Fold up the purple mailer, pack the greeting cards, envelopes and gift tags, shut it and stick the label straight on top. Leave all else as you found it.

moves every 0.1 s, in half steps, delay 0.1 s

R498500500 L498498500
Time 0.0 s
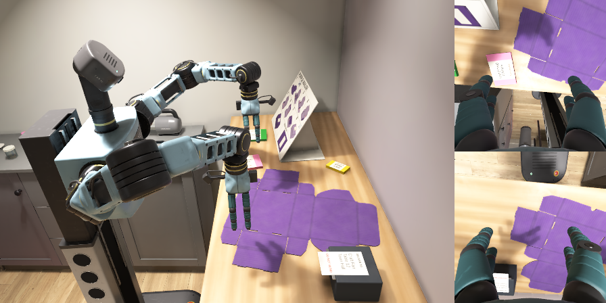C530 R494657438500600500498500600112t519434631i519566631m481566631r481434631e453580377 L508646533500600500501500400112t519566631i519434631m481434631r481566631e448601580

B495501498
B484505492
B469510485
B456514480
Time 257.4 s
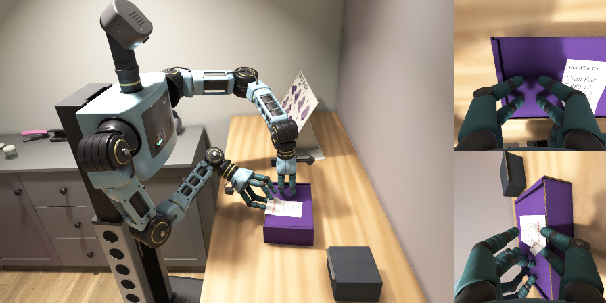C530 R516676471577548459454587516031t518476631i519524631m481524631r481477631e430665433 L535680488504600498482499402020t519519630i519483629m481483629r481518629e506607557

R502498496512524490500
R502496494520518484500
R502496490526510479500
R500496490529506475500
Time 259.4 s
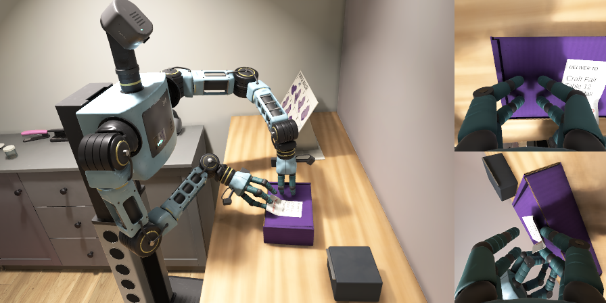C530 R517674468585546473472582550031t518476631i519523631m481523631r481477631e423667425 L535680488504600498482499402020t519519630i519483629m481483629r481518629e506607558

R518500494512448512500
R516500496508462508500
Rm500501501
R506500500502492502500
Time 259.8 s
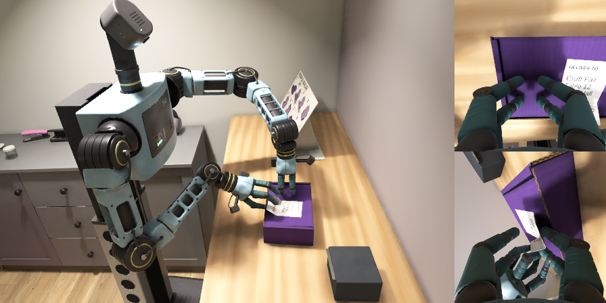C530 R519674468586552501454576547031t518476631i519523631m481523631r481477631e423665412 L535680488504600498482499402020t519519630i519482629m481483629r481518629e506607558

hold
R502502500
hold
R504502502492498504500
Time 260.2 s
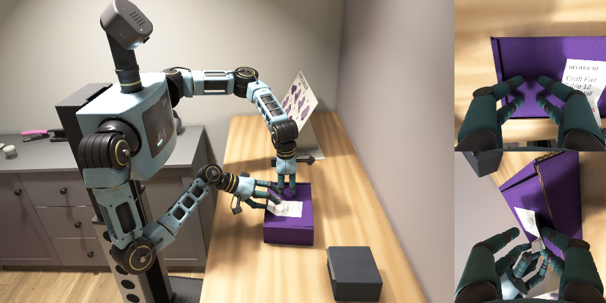C530 R519674468585552504452575546031t518476631i519523631m481524631r481477631e423665410 L535680488504600498482499402020t519519630i519482629m481483629r481518629e506607558

R506502506478496510500
R508504510464498517500
R510504512456500521500
R510504514454502521500
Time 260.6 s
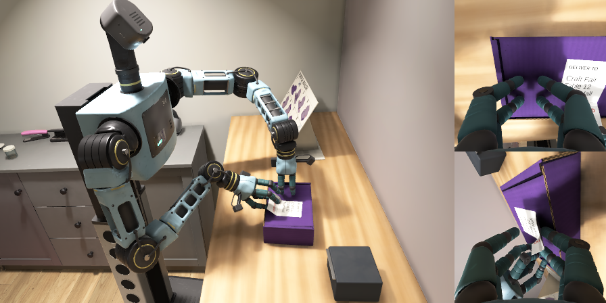C530 R520675468583556500448577538031t518476631i519523631m481524631r481477631e427665412 L535680488504600499482499402020t519519630i519482629m481483629r481518629e506607558

R510506514454502521500
R510504510462502519500
hold
R504502504
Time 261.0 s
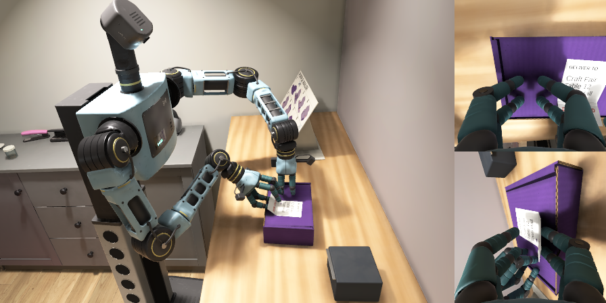C530 R521675470576563484440578519031t518476631i519523631m481524631r481477631e436664420 L535680488504600498482499402020t519519630i519482629m481483629r481518629e506607557

hold
R502502500
hold
Rt500505500i500495500m500494500r500504500
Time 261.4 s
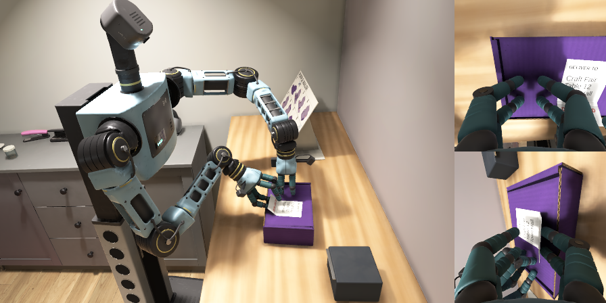C530 R521676470574564481438577516031t518476631i519523631m481524631r481477631e437664422 L535680488504600498482499402020t519519630i519482629m481483629r481518629e506607557

hold
Ri500495500m500494499r500504500
Rt500505500i500495500m500494499r500504500
Ri500495500m500494500r500504500
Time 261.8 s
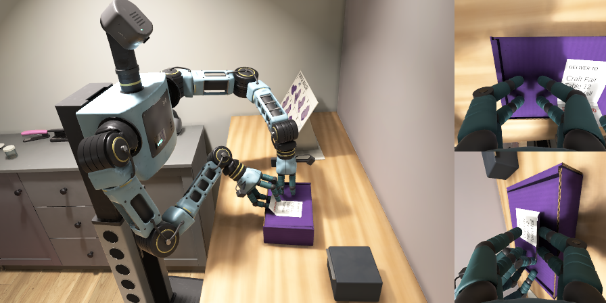C530 R521675470574564482438577516022t518481631i519519631m481519631r481480631e437664422 L535680488504600498482499402020t519519630i519482629m481483629r481518629e506607557

Rt500504500i500495500r500504500
Rt500505500i500495500m500496500r500504500
Ri500495500m500495500r500504500
Rt500505500i500495500m500495500r500504500
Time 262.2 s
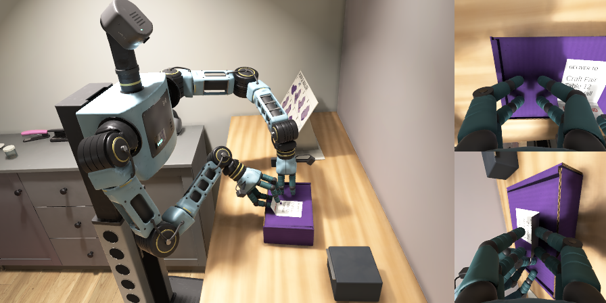C530 R521675470574564482438577516012t518486631i519514631m481513631r481484631e437664422 L535680488504600498482499402020t519519630i519482629m481483629r481518629e506607557

Rt500505500i500495500m500495500r500504500
Rt500505500i500495500m500495500r500504500
Rt500505500i500495500m500495500r500504500
Rt500501500i500499500m500499500r500501500
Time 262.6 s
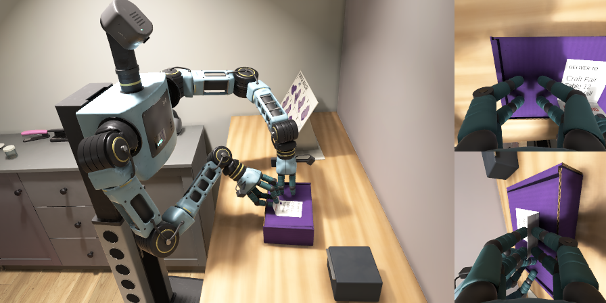C530 R521676470574564482438577516002t518491631i519509631m481508631r481489631e437664422 L535680488504600498482499402020t519519630i519482629m481483629r481518629e506607557

Rt500507496i500488494m500489494r500510495
Rt500513493i500478488m500479488r500521489
Rt500517490i500472482m500473482r500526484
Ri500474484m500476485r500524486
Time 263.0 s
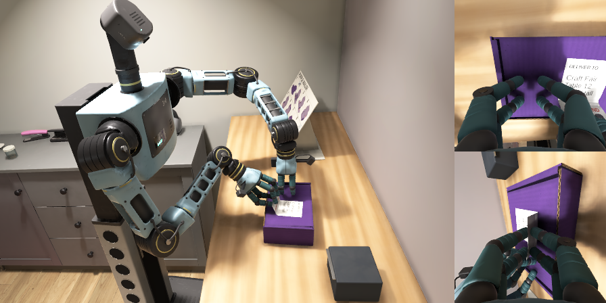C530 R521676470574564481438577516000t518494630i519507631m481505630r481491630e437664422 L535680488504600498482499402020t519519630i519482629m481483629r481518629e506607557

R502506500
R500508502
R498512502
R498512502
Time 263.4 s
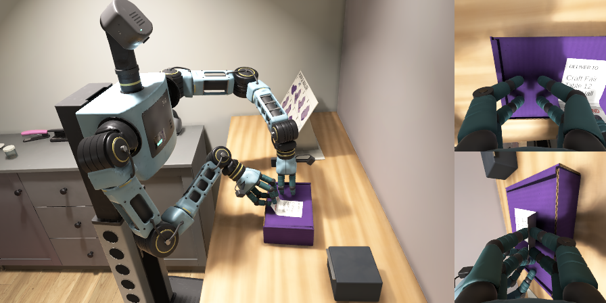C530 R520676470574565482437576516000t518494630i519506630m481504630r481493629e437664422 L535680488504600498482499402020t519519630i519482629m481483629r481518629e506607557

R498512502
R498510502
R498510502
R498508502
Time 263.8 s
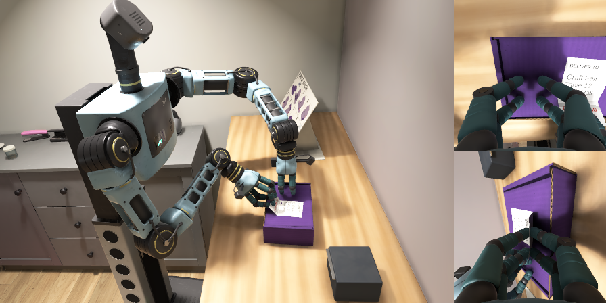C530 R519677470574564482438577516000t518495629i519506630m481504630r481493629e436664421 L535680488504600498482499402020t519519630i519482629m481483629r481518629e506607557

hold
hold
R502504500
hold
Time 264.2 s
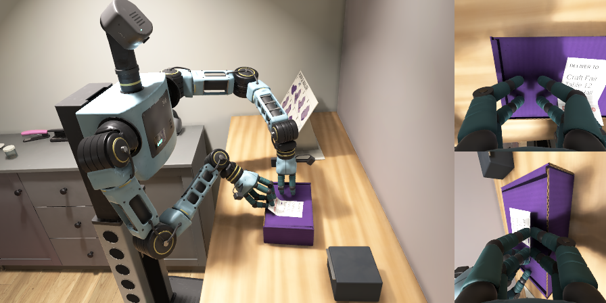C530 R519678470575564482438577516000t518495629i519505630m481504630r481494629e435664421 L535680488504600498482499402020t519519630i519482629m481483629r481518629e506607557

hold
hold
R504500500i500475484r500521488
R504496500
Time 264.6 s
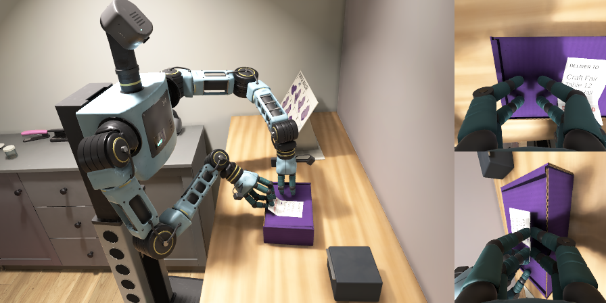C530 R519678470575564482438577516000t518495629i519505630m481504630r481494629e435664421 L535680488504600498482499402020t519519630i519482629m481483629r481518629e506607557

R506494500
R506492500
R506492500
R506492500
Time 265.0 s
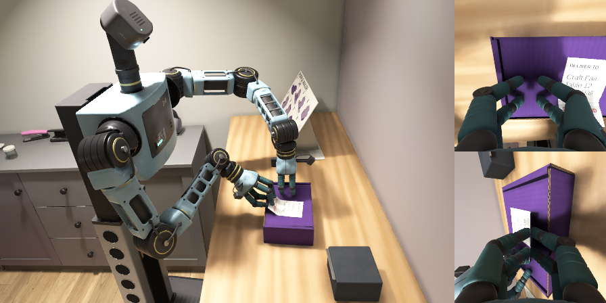C530 R519677470574564482438577516000t518495629i519506630m481504630r481494629e436664421 L535680488504600498482499402020t519519630i519482629m481483629r481518629e506607557

hold
hold
hold
hold
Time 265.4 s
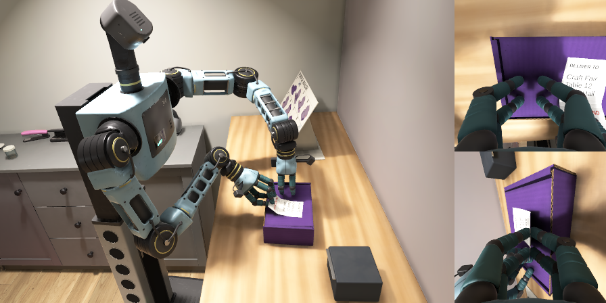C530 R519676470574564482438577516000t518495629i519506630m481504630r481494629e436664421 L535680488504600498482499402020t519519630i519482629m481483629r481518629e506607557

R508490500498500490500
R510478500494500480500
R512468498491498470500
R512466498491496468500
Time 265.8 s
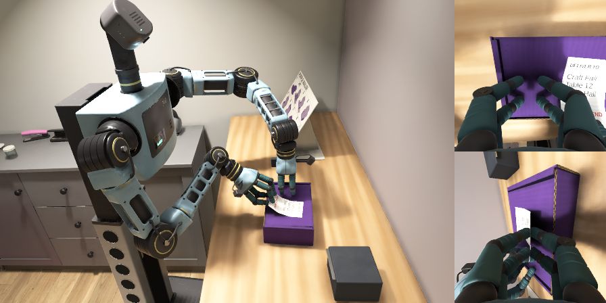C530 R519674470577561481441579515000t518495629i519506630m481504630r481494629e436664421 L535680488504600498482499402020t519519630i519482629m481483629r481518629e506607557

R514466498493490468500
R514468500495486470500
R512478502495488478500
R510484502t501514493i500475483m500475484r500519489
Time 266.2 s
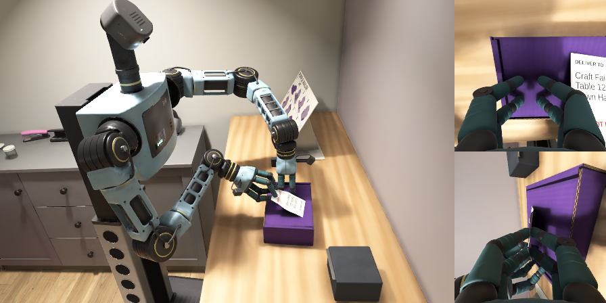C530 R521669470587546482455589509000t518495629i519506630m481505630r481494629e436663416 L535680488503600498482499402020t519519630i519483629m481483629r481518629e506607558

hold
R506494506502498498500
hold
hold
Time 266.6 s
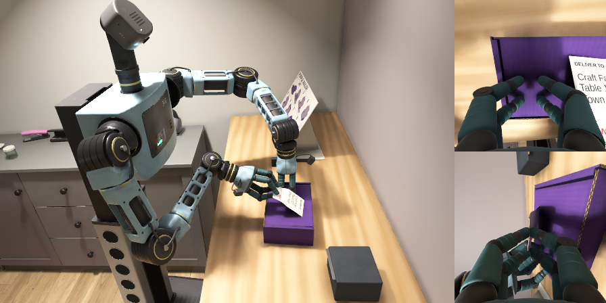C530 R522666470590540484460591506000t519495629i519505630m481505630r481494629e436663414 L535680488503600498482498402020t519519630i519483629m481483629r481518630e506607558

R502502498e492504500 L498520502
R502502494 L498512502
R502500492 L498502504
R500498492 L500492506t500499501i500500501m500500501r500502501
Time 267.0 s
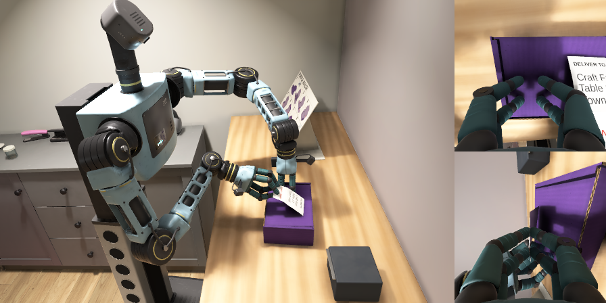C530 R522666469590541485460591507000t519495629i519505630m481505630r481494629e436663414 L535680488503600498482499402020t519519630i519483629m481483629r481518630e506607558

R498496494 L504476514t500492499i500510498m500510498r500492498
L510458522t500485495i500520493m500521493r500481493
R496494500 L516442518t500485494i500521491m500522491r500479491
R496494504 L520438512t500506502i500492503m500492503r500506503
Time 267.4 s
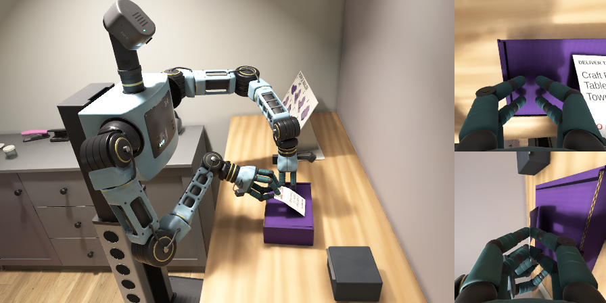C530 R523666468590541485460591507000t519495629i519505630m481505630r481494629e435663413 L536677490503600499482500402007t519513629i519489628m481489628r481513629e506605559

L516456504t500511504r500512505
hold
L502492498
R498500500
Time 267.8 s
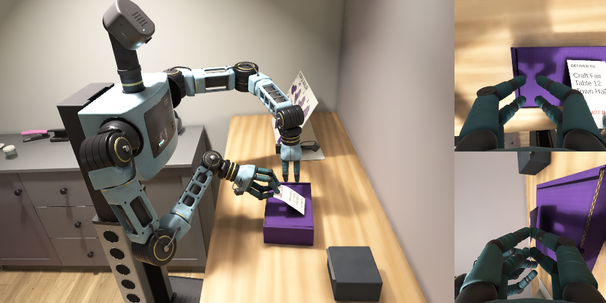C530 R523665469590541485460591507000t519495629i519505630m481505630r481494629e436663414 L539669491503600499482500402017t519518631i519484630m481484631r481517631e506602560

Lr500501500
R500500500500498500500 L498496498
R506502502500494502500 L504490490500498500500
R512508504500490502500 L510482482500496498500
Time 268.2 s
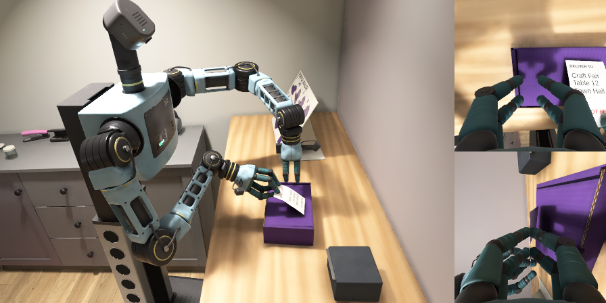C530 R523665469590541485460591506000t519495629i519505630m481505630r481494629e436663414 L539669491503600500482500402021t519519631i519482631m481481631r481519631e506602560

R512514506502490506500 L511478474500496498500
R508520504502492508500 L511478470500496498500
R500524504502496512500 L509482466
R494526502500498512500 L505488464
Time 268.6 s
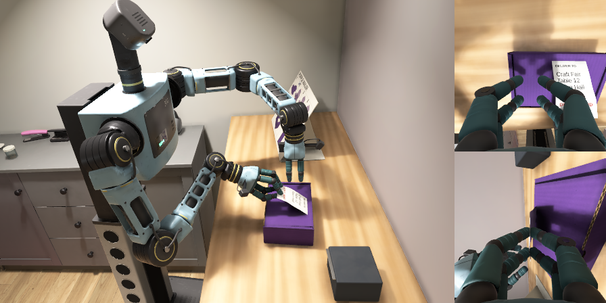C530 R525668470589544490456590505000t519495629i519505630m481505630r481494629e436663413 L541666487503600500484500401021t519519631i519482631m481481631r481519631e507601556

R490526502500500514500 L501492462
R490526500502500514500 L501496462
R492524500502500518500t499514493i501475484m501475484r501520489 L499498460
R492522500502500518500 L499500464
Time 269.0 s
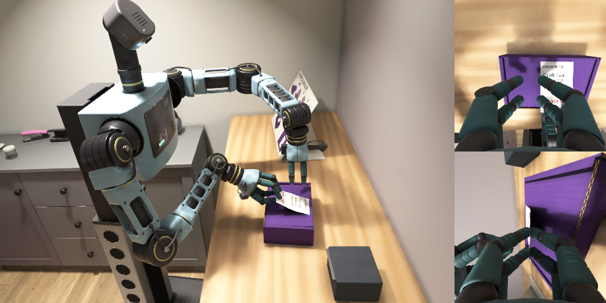C530 R524672470585551491449586505000t519495629i519505630m481505630r481494629e436663413 L542664481503600500484500401021t519519631i519482631m481481631r481519631e508600551

R494516500 L497500476
hold
hold
R498498502500500502500
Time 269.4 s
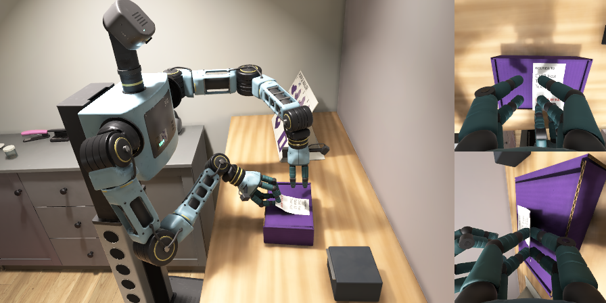C530 R523675470582557491444582506000t518495629i519505630m481504630r481494629e436663414 L542664477503600500484500401021t519519631i519481631m481481631r481519631e508601546

hold
R498498500 L498500500500498500500
hold
hold
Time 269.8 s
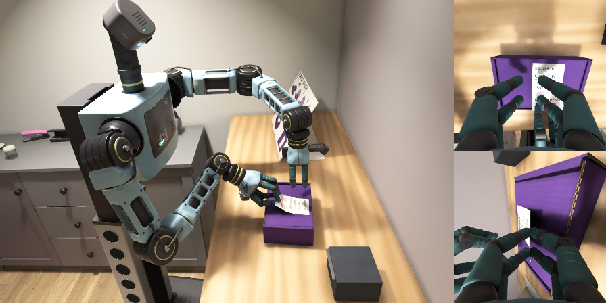C530 R523675471581557491443582506000t518495629i519505630m481504630r481494629e437663414 L542665477503600500485500401021t519519631i519481631m481481631r481519631e508601546

hold
L498498500
hold
R494498500
R492496500
L496498500
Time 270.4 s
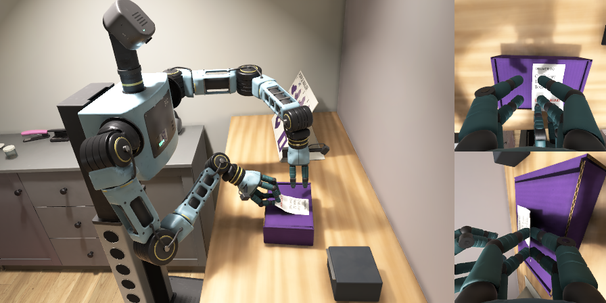C530 R523675470581558491443582506000t518495629i519505630m481504630r481494629e436663414 L542664477503600500485500401021t519519631i519481631m481481631r481519631e508601546

hold
hold
hold
R498504502500500502500 L493508476
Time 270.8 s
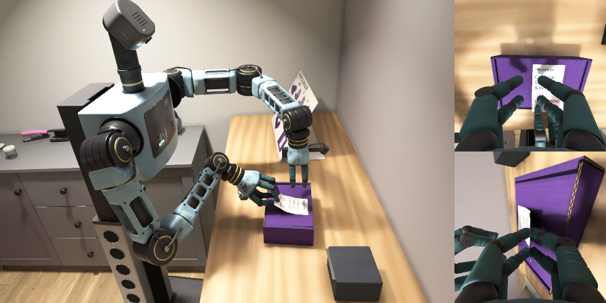C530 R522675471581557491443582506000t518495629i519505630m481504630r481494629e436663414 L542664477503600500485500401021t519519631i519481631m481481631r481519631e508601546

R498508502502500506500 L487518452
R496510500502500508500 L485534440
R496510498502500510500 L485546442
R496510498500498510500 L489556460
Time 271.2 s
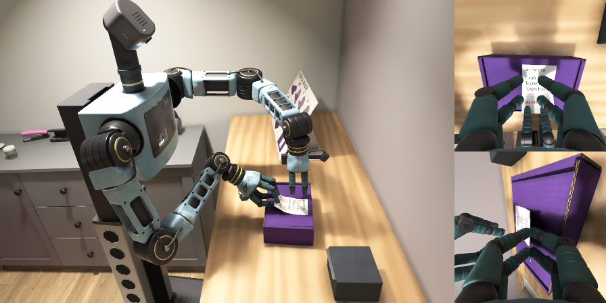C530 R522676471579560492440580507000t518495629i519505630m481504630r481494629e436663415 L541668470503600500485500401021t519519631i519481631m481481631r481519631e508602541

R498510500500498510500 L492558478498502498500
Rm501475483r501520489 L496550494
L496538500
L498528500
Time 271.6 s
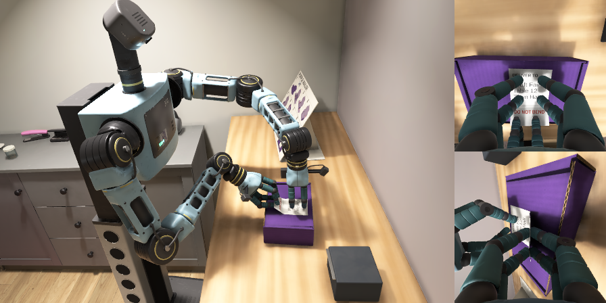C530 R522678471577564492436577506000t518495629i519505630m481504630r481494629e437663415 L540677466503600500485500401021t519519631i519481631m481481631r481519631e507607535

L496522500
L498522500
L498526500
hold
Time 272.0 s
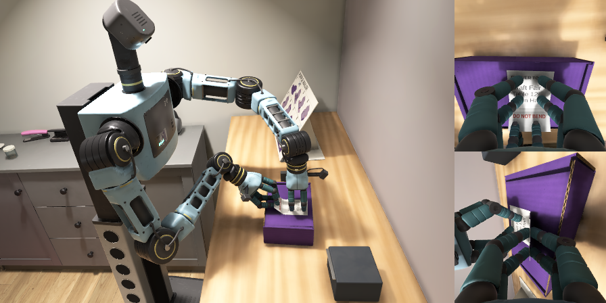C530 R522678471576564492436577506000t518495629i519505630m481504630r481494630e437663415 L540679466504600499484500401021t519519631i519482631m481481630r481519631e507608535

hold
hold
R502500498500500500500 Li500499501
Lm500499502r500500501
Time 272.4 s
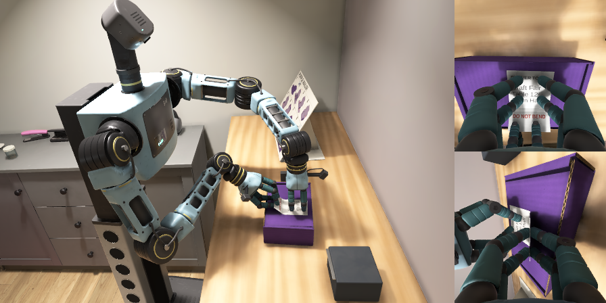C530 R522678471576564492436577506000t518495629i519505630m481504630r481493630e437663415 L540679466504600499484500401021t519519631i519481631m481481630r481519630e507609534

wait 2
R502500498
Lt500501501m500499502
Rm500476483
Rt500513493i500476484m500477483r500519489
Rt500508495i500483489m500483489r500514492 Li500499501m500499502r500500501
Rt500501499i500496498m500496498r500503498 L498528502
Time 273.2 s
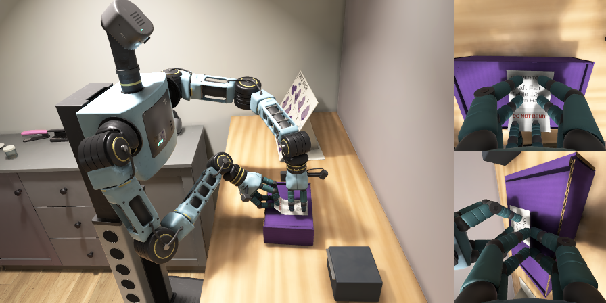C530 R522678471576564492436577506000t518495629i519505630m481504630r481493630e437663415 L540679466504600499484500401021t519519631i519481631m481481631r481519631e507609534

Rt500496500i500504500m500504500r500496500
R504494498t500494500i500506500m500506500r500494500 L498530500i500498501m500499502r500501501
R506490498t500492500i500508500m500509500r500492500
R506488498t500492502i500509501m500512501r500493501
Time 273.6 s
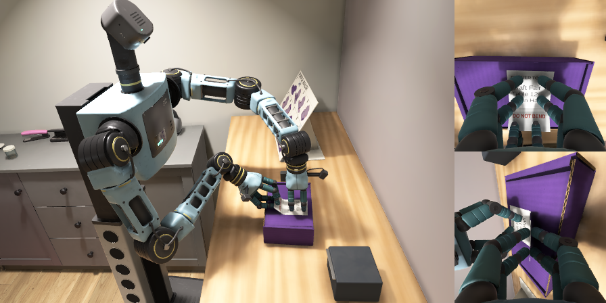C530 R522678471576564492436577506001t518492629i519509630m481507630r481490630e437663415 L540679466504600499484500401021t519519631i519481631m481481631r481519631e507609534

R504492498502502500500i500508501m500511501r500495501
R498494500502510500500m500508500 Lt499502501r500501502
R494498500500518500500m500505500 Lm500498503
R492498502500524500500i500499500
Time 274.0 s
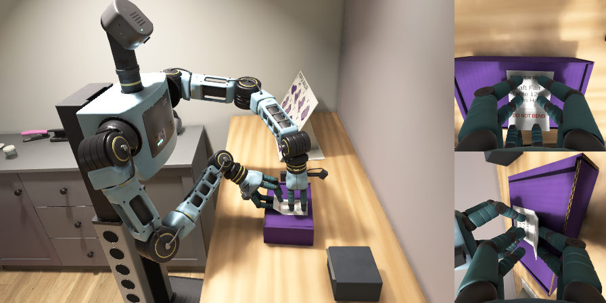C530 R523676471576564491437577508019t518484631i519519631m481518631r481484630e438663416 L539679466504600499484500401021t519518631i519481631m481481631r481519631e507609534

R490498502500526500500i500498500
Ri500497500m500499500
R494498500502510500500i500496500m500497500r500501501 Lr500502501
Ri500496499m500496500 Lt500503500
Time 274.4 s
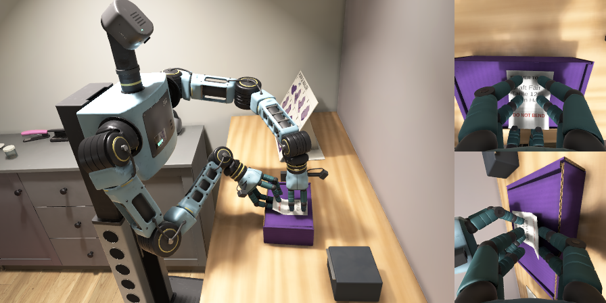C530 R522676471575564480439577516019t518484631i519519632m481521631r481483630e439663422 L539679466503600499484500401021t518518631i519481631m481481631r481518631e507609534

Rm500496499 Lm500498502
R498500500500500502500
Rm500498500 Lr500502501
Ri500500501m500499500
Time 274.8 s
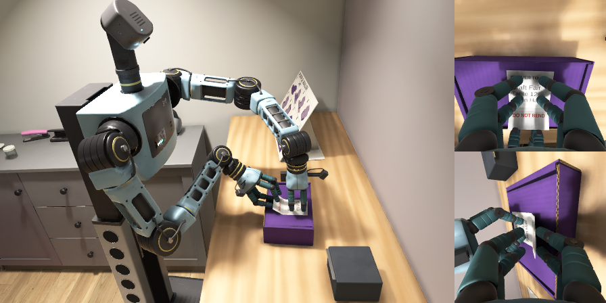C530 R521676471574564480439577518016t518484631i519516631m481517631r481484631e438664422 L539679466503600500484500401023t518520631i519481631m481481631r481518631e507609534

Lt501500500
R500502500
R496502500 Lr500503501
R490500500
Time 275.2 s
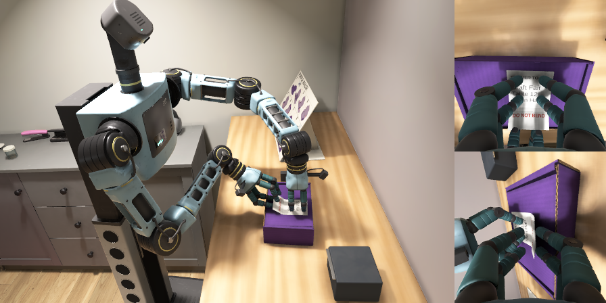C530 R521676471574564479438577517016t518484631i519516632m481516631r481484631e439664422 L539679466503600500484500401023t519520631i519481631m481481631r481519631e507609534

R486498500i500500499 Lt500499500
R482496500
R478494503
R480496502
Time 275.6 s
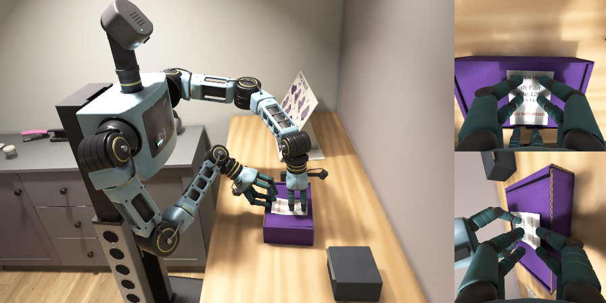C530 R518675471574564480438577517016t518484631i519516631m481516631r481484631e437664422 L539679466503600500484500401023t519520631i519481631m481481631r481519631e507609534

Lt500498500m500498501
hold
Li500498501
R502500498 Li500498501m500498502
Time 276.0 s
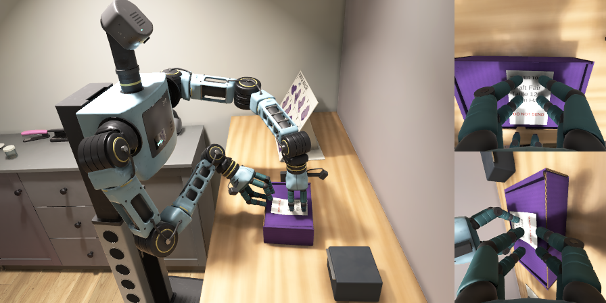C530 R516675472574564480438577517016t518484631i519516631m481516631r481484631e436664422 L539679466504600500484500401023t519520631i519481631m481481631r481518631e507609534

hold
R498498494500498498500 L500526502t499498501r500504502
R476484479498490492500 L500518502
R455470457496484486500t500498500i500502500m500502500r500498500 L500504502
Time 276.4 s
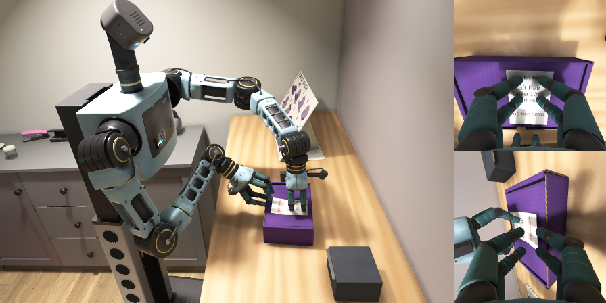C530 R515674471575564480439577517016t518484631i519516631m481516631r481484631e436664422 L539679466504600499484500401023t519519631i519481631m481481631r481518631e507609534

R446460427492486480500 L498484502
R450460403487494478500t500496500i500504500m500504500r500495500 L492464502t500497499i500500501m500500501r500503501
R463462385485504478500 L476454505500498498500t500498499i500502499
R477468378484514478500t500496500i500505500m500505500r500495500 L456458509i500504499m500503499r500497499
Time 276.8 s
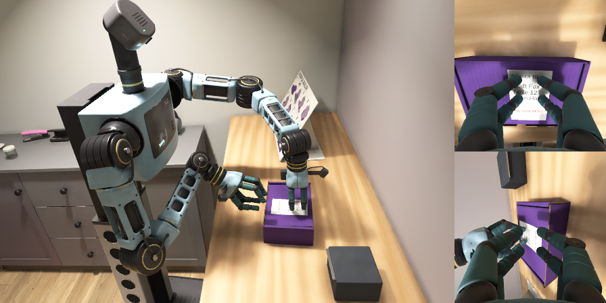C530 R508668459582555483446584509021t518481631i519518631m481519631r481481631e429663408 L539677466504600499484500401021t518517631i519479632m481480633r481521632e507608535

R489472384481522476500 L442472511500500498500m500503499r500496499
R496480396479524476500t500494500i500507500m500507500r500493500 L440490513500500498500t500499500m500505498r500495498
R500482406483518476500t500491500i500509500m500509500r500491500 L454514509t500496499i500507498m500509497r500491497
R502484414490508478500t500494500i500506500m500506500r500494500 L470532507t500499500i500501500m500502499r500498499
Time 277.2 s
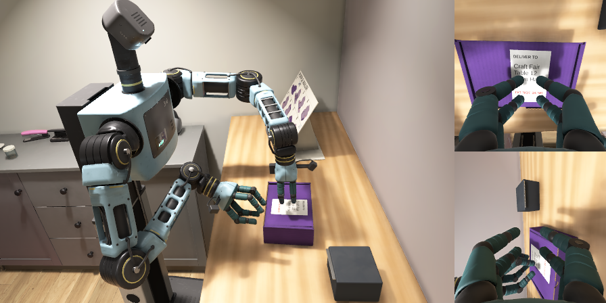C530 R506664440586542469458591506032t518476631i519524631m481524631r481476632e423658393 L531672467505600499485500401017t518516631i519483631m481484631r481517631e508604540

R502484420496498480500t500486500i500514500m500514500r500486500 L484536502i500501500r500499500
R502488428500494482500t500494500i500506500m500506500r500494500 L492532502m500497501
R501490452t500484500i500516500m500516500r500484499 L496528500r500501501
Rt500487500i500514500m500514500r500486499 L498526502
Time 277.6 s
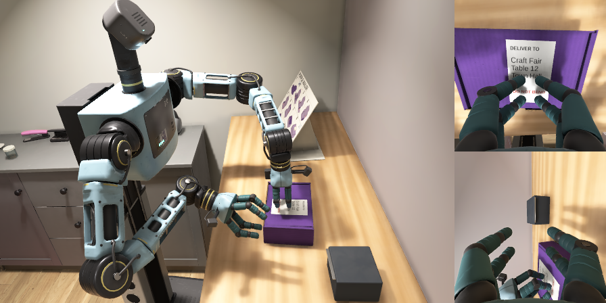C530 R507661427590531469468595503054t518464631i519535631m481535631r481465632e418650381 L528678468505600499485500401014t518515631i519485631m481485631r481515631e508607541

L498526502
L496522504
L496522504
Rr500499500
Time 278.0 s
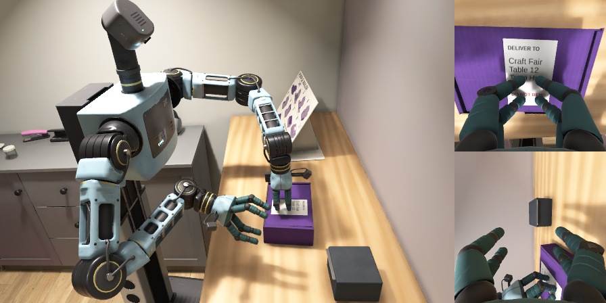C530 R507660425590530469470595503079t518452631i519547631m481547631r481453631e416646378 L528680468505600499485500401014t518515631i519485631m481485630r481516631e507608541

hold
hold
R500500502 Lt501501500
Li500499501m500500502
Lr500500502
R502500504 Lm500499502
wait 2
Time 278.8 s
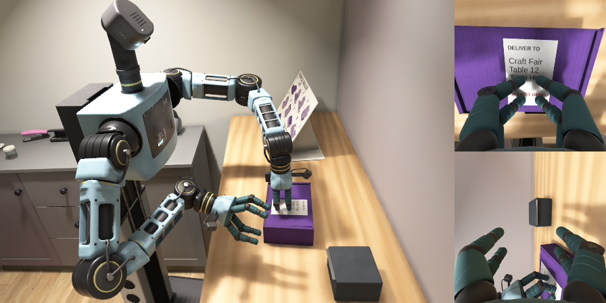C530 R507661425590530469470595503080t518452631i519548631m481548631r481452631e416647378 L528680468505600499485500401014t519516631i519485631m481485631r481516631e507608541

hold
L496506504t499500500m500499502
L498488504
L498462504i500498500
L500436508t500502500i500498500m500496501r500502501
